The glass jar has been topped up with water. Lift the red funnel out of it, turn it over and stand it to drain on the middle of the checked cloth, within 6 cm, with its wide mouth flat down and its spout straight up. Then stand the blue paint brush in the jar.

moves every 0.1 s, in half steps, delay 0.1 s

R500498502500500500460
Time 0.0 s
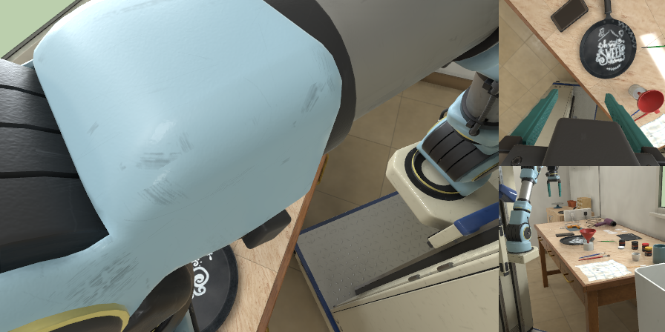C559 R485584250500600499461501592080e558531302

R501504514498500500460
R498514535494500501460
R497524560490502500466
R494532578486502501500
R493536587486502501500
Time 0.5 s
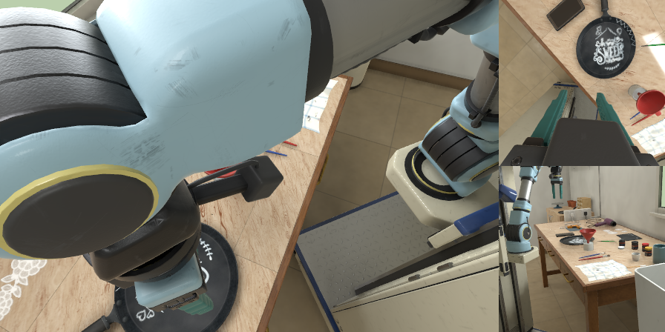C559 R484588259500600494462506592045e561528307

R494538591486502501500
R492540591484502501500
R492538591484502501500
R494538591484500501500
R494538591486500501500
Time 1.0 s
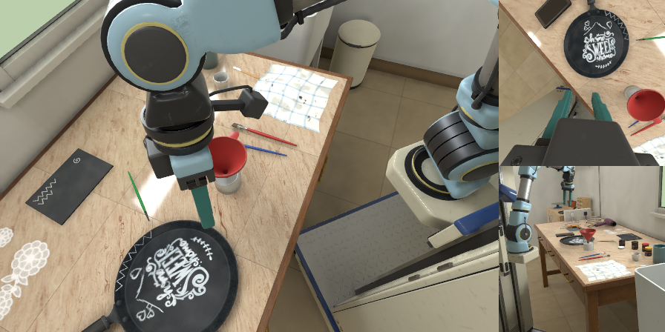C559 R482599284499598479463519591034e568524320

R492538593486502501500
R492538591484502501500
R494538591484502501500
R494538591486502501500
R492538591486502501500
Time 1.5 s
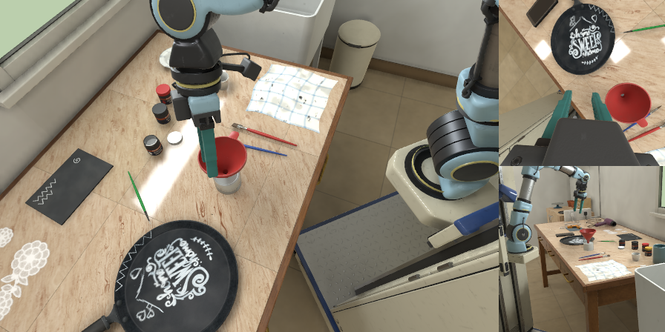C559 R479610310498594465464532588034e568524328

R492538591486502501500
R492536591486502501500
R492536591486502502500
R494538591486502502500
R494538589484502501500
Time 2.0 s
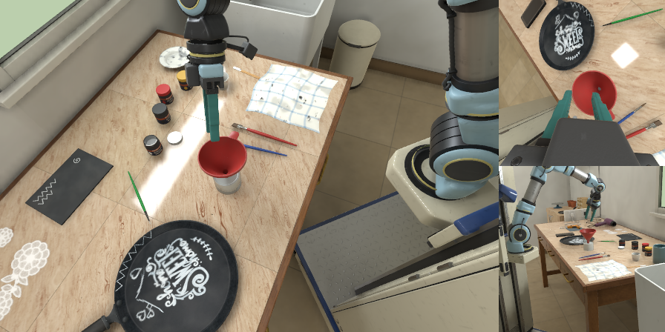C559 R477621335496588452466544583034e559529340

R493532576486502501500
R495524560490500500500
R497514537
R501506516498500500500
hold
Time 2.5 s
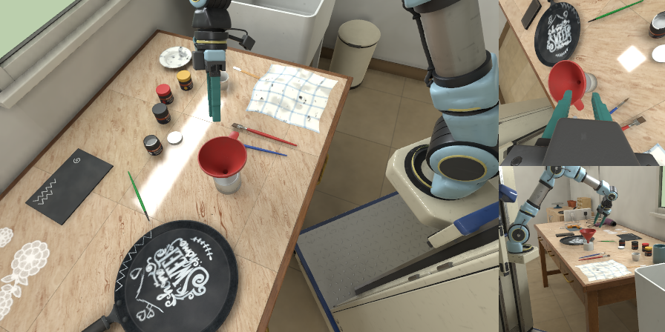C559 R475628352496582444466552578034e551536352

hold
hold
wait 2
R502498498
hold
hold
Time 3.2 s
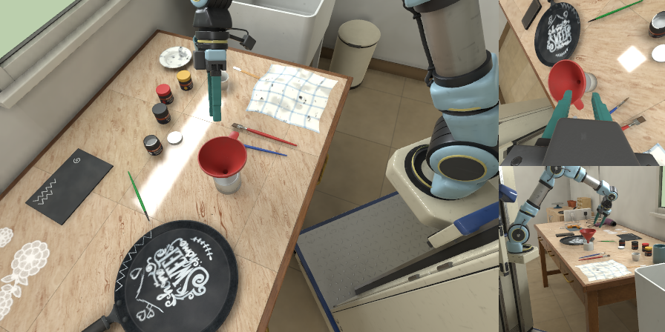C559 R475628352496582443466552578034e552536353

R500500498
R499514494
R499532486496500503500
R498544480494500503500
R498548476496500503500
R497544474498500502500
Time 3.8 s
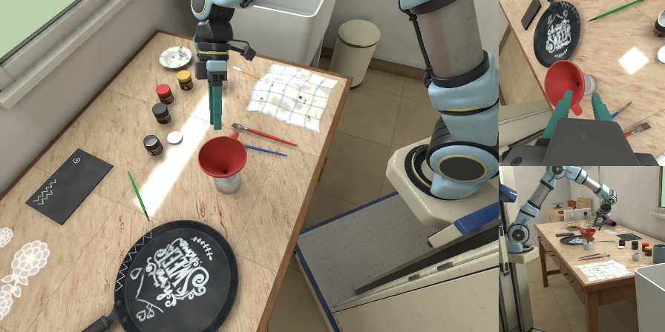C559 R475635349495581442465553577034e550537354

R498538476
R498528480
R499520486
R501510492
hold
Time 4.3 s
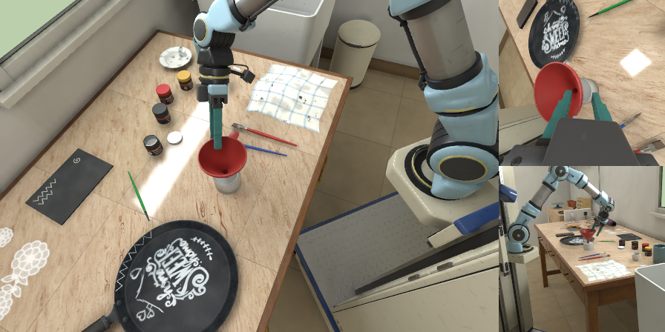C559 R474644343494580441465554577034e546540354

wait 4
R500498502
hold
hold
hold
R502498500500500500497
hold
hold
hold
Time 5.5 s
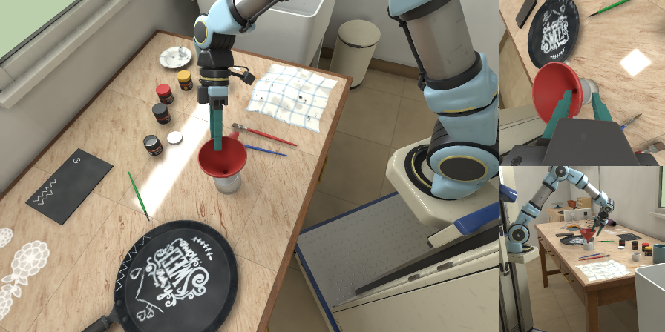C559 R474645343494580441465554577034e546540354

R500498500500500500497
hold
R502500500500500500497
hold
R500498500500500500497
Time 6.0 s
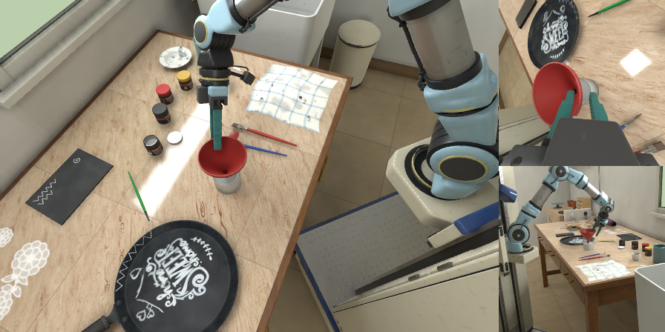C559 R474645343494580441465554577025e546540354

hold
R500498500500500500497
hold
R502498500500500500497
hold
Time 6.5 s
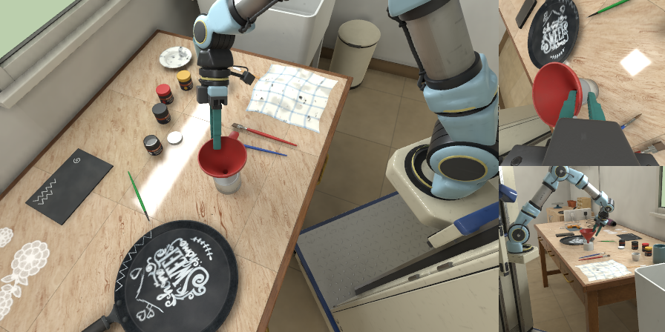C559 R474645343494580441465554577019e546540354

R502498500500500500497
hold
R500500500500500500497
hold
R500498500500500502497
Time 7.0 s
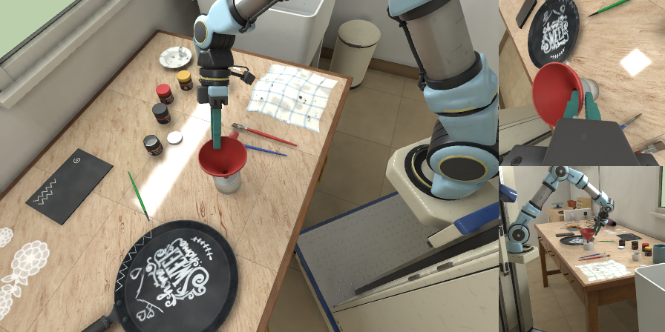C559 R474645343494580441465554577010e546540354

hold
R502498500500500500497
hold
R502492500
R500478500500500500506
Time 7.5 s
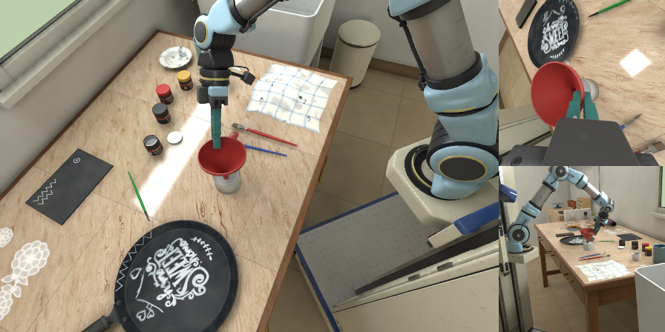C559 R474645343494580441465554577005e546540354

R500464500
R502452500
R502446500
R502442500e517484483
R505442505500500498500
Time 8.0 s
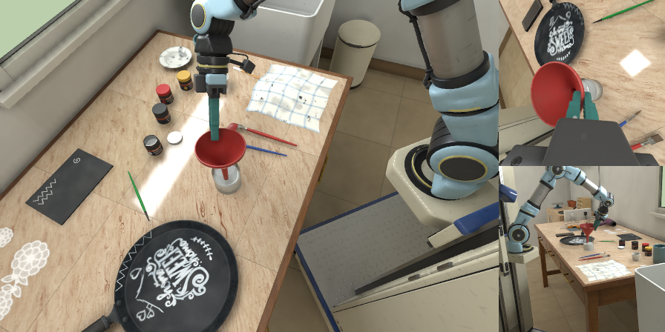C559 R474635343494581441465553577005e550536352

R508440513503500495500
R517438527511500492500
R531440547518500487500
R542444566525500481500
R546448575529500479500
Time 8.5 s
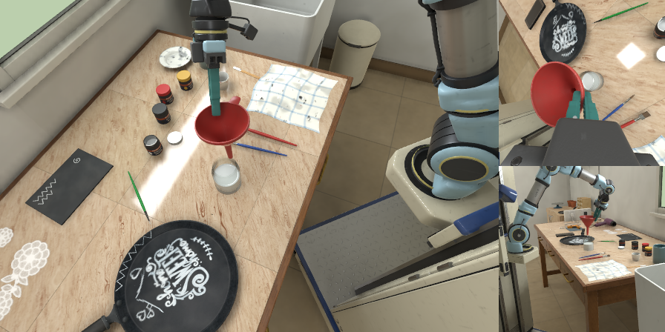C559 R478618349499585448468549581005e556532348

R549464579530500476500
R549490579530500476500
R546520575530500476500
R546546575530500476500
R546562575531500478500
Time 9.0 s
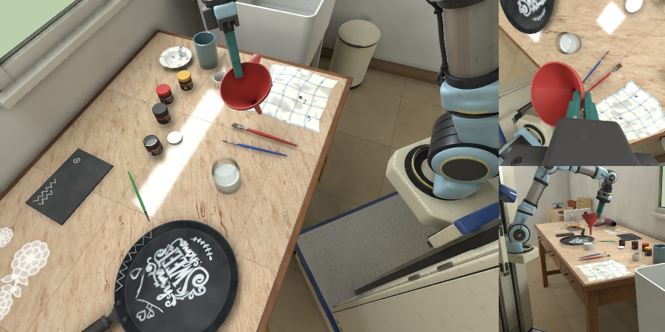C559 R491613371518595473477530592005e557531346

R546566575529500479500
R544564575529498479500
R544564577531498478500
R546562575531500478500
R546564575531500478500
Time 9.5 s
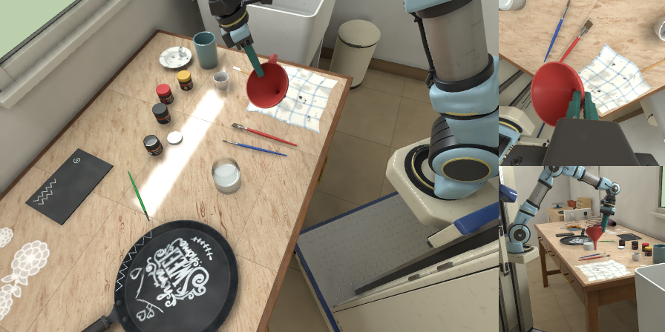C559 R503631392538593500481508598005e550536348

R544562573529500479500
R544560573529500479500
R540552566527500481500
R532542551522498486500
R520526533514498489500
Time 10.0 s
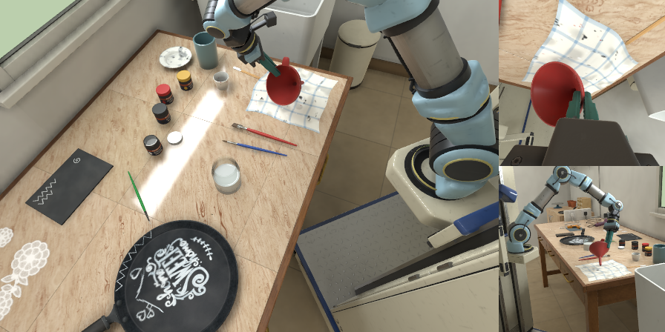C559 R515648412556580523481485597005e538546350

R509510515
hold
hold
hold
hold
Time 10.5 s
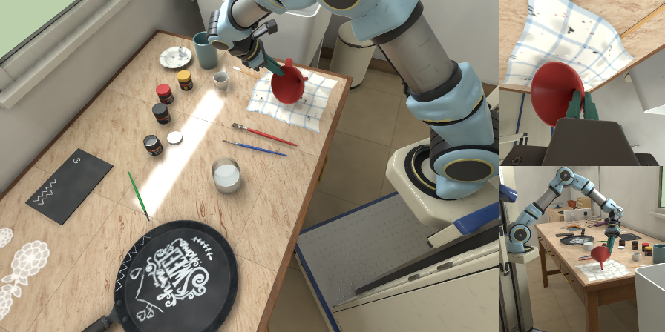C559 R518652417559575529479480596005e534549351

R502508498502500500500
R502518500506500497500
R500522500505500495500
R500518498503500495500
R500510500
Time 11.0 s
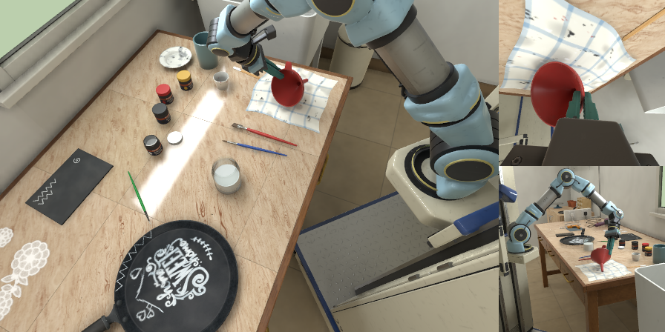C559 R518655417560573531478478595005e532551350

R500502500
hold
hold
R502498500502500500529
hold
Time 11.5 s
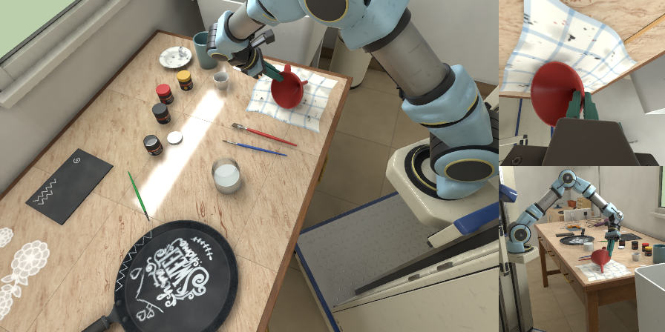C559 R518657416561573531478477595005e530552350

R502498500500500500500
hold
hold
hold
R498496498
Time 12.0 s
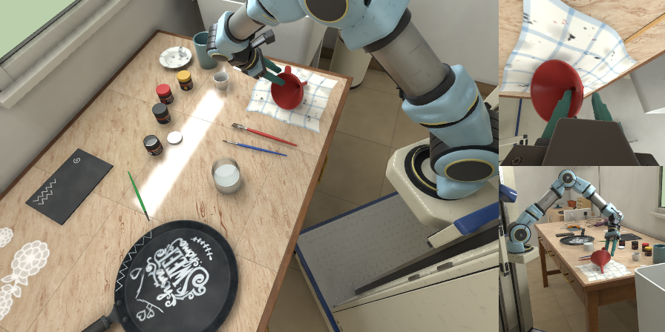C559 R518657416561572532478477595034e530552350

R487484494496498503500
R476468488493496507500
R471458487490492514500
R476456492487490519500
R491462504482488524500
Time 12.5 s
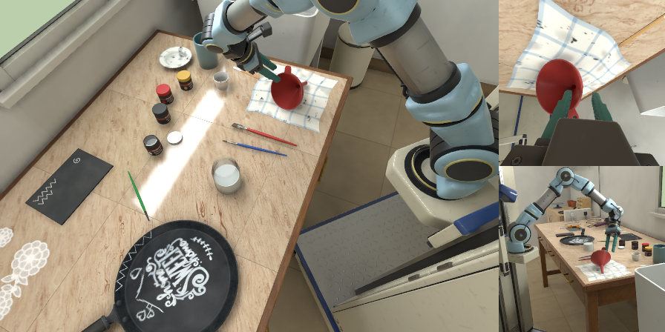C559 R513651414556577530476480595034e534548349

R502472512478486526500
R511476518478486526500
R516478520479486528500
R516478521479484528500
R514478520479484528500
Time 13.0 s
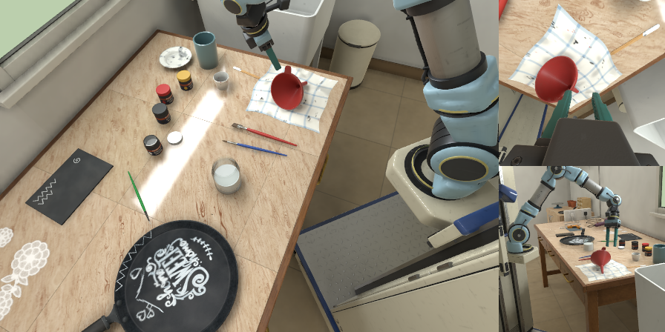C559 R513643418532593519467491594034e551537354

R514476520479486528500
R516476520479486528500
R515478518479484528500
R517482517479484528500
R521496515479486528500
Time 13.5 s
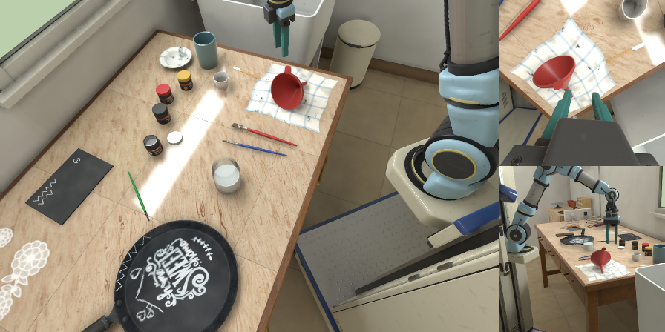C559 R517637423504600502455500589034e567531361

R526512510479486528500
R531528505479484528500
R535540504478484526500
R537546503478484526500
R537544501479484528500
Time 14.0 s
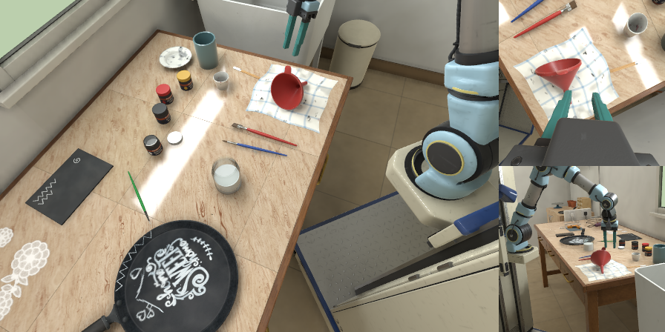C559 R525642426480596481442504581034e578533372

R537542501479484528500
R539544501479484528500
R539542501479486528500
R537540501478486526500
R531534503484488521500
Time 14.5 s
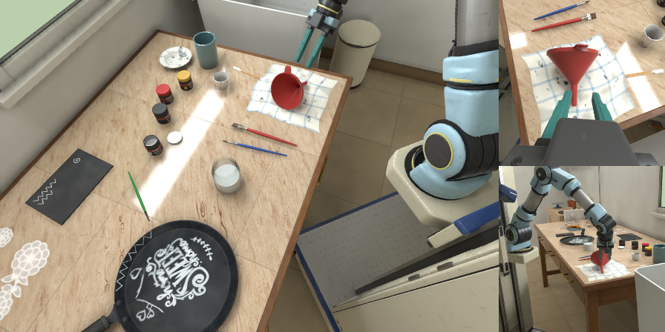C559 R535654427460581458430502571034e588543391

R525526502487490517500
R514512499494494509500
hold
R500498498500500500500
hold
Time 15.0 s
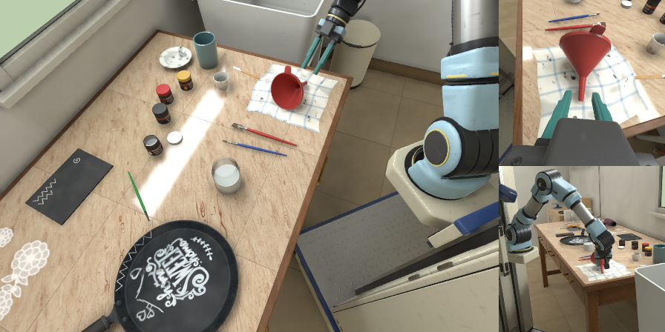C559 R540660427454571447424500566034e594552401

hold
R500498500
R495506495
R485520484
R478530478e480506504
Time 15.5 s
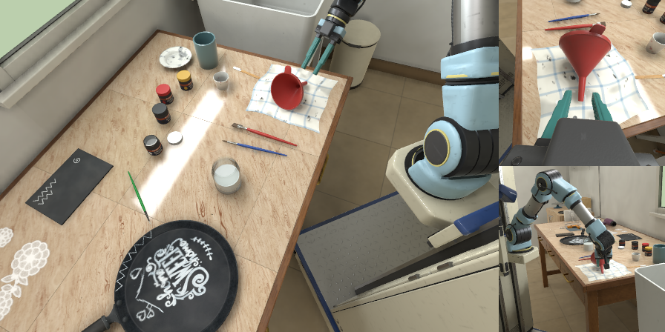C559 R540661427454571447425500566034e594552401

R473536472
R475534474
R482526481
R490512488
R497504494
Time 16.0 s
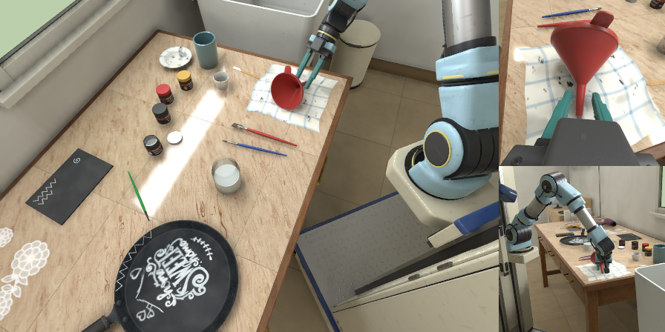C559 R534669421454571447425500566034e590555403

hold
hold
hold
R500498498500502500497
hold
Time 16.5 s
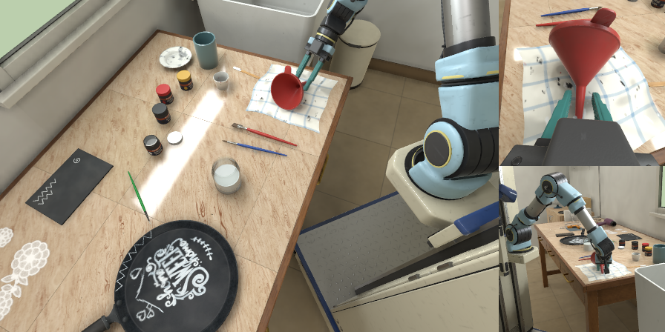C559 R533670420454571447425500566034e589555403

R502498500500500500497
hold
R500498500500500500497
hold
R500500498500500500497
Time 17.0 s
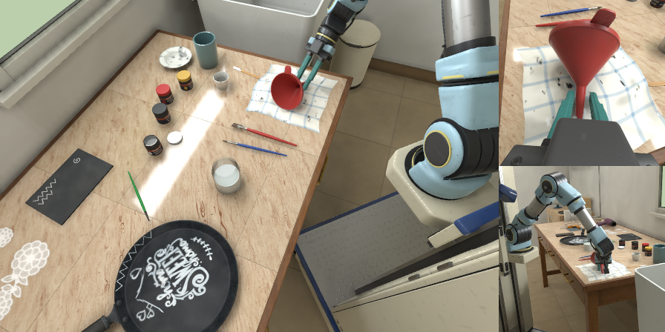C559 R533670420453571447425500566025e589555403

hold
R502498500500500500497
hold
R500498500502500500497
hold
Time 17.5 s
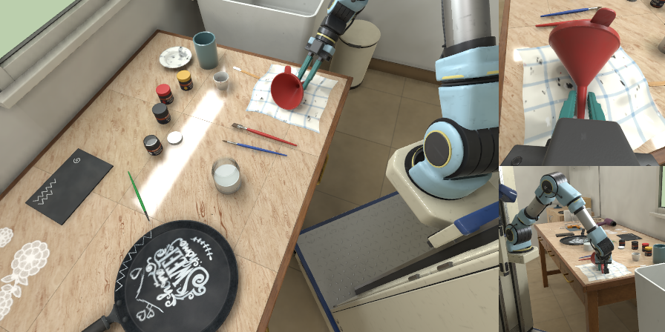C559 R533670420453571447425500566019e589555403

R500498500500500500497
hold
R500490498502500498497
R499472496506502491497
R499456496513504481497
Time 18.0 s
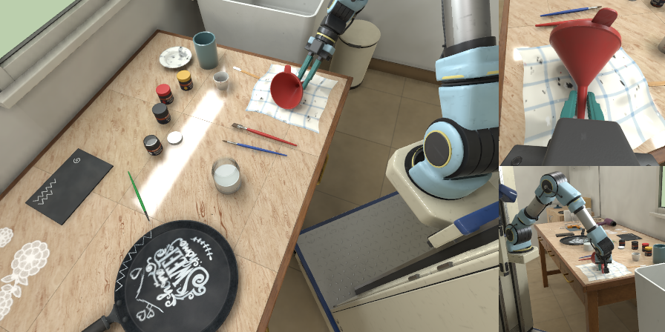C559 R533669420454572448425500566017e589554402

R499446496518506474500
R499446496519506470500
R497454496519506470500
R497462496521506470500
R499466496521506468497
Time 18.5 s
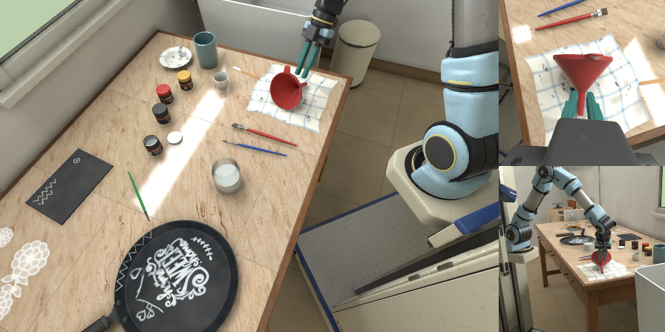C559 R533657419471588462429507571014e582539384

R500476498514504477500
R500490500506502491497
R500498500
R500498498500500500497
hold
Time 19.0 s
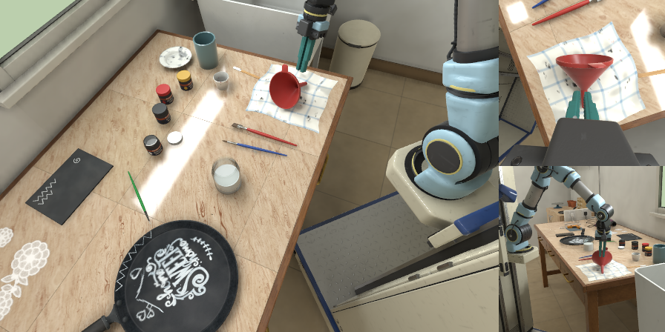C559 R532652419484595473433510574006e577534375

hold
R503508504495500507534
R507516507491498516500
R510524510486496523500
R511528514481496530500
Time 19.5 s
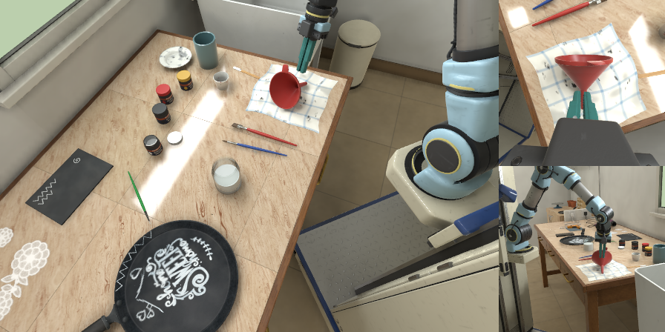C559 R533654419479593470432509573009e579536378

R513532516479496532500
R513530514481498530500
R510530508483498528500
R505530503484498525500
R495530495489498516500
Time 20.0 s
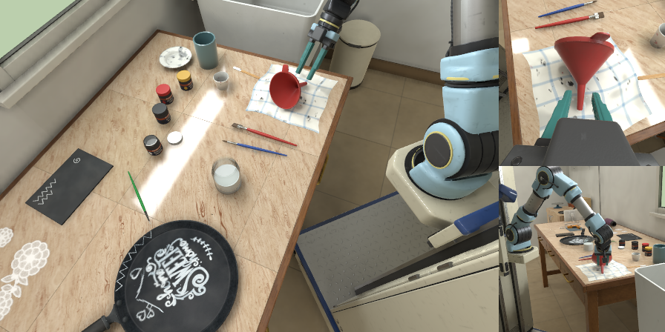C559 R536662423457577453428502570034e589547396

R487530486495498507500
R485526484
R489520486
R494510491
hold
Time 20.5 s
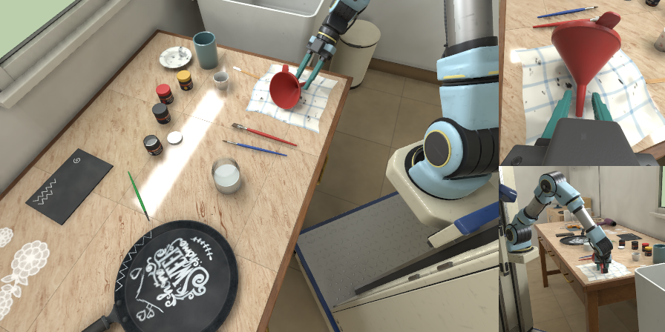C559 R533670420452571449427500569034e590554402

hold
R500498500500500502495
hold
hold
R500498500500500500495
